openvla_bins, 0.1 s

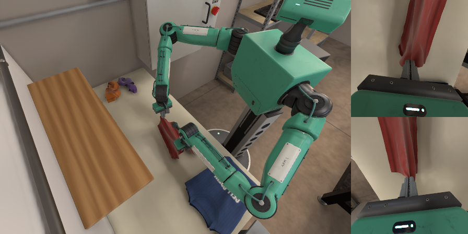R -80 -9 1062, -2 62 78, -86 39 -33, 2. L 39 176 935, -11 52 85, 86 -38 34, 2. Base. Camera 1776, 5 -58 -81

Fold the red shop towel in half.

125 127 117 129 125 123 0 131 125 120 128 125 123 0 128 128 128
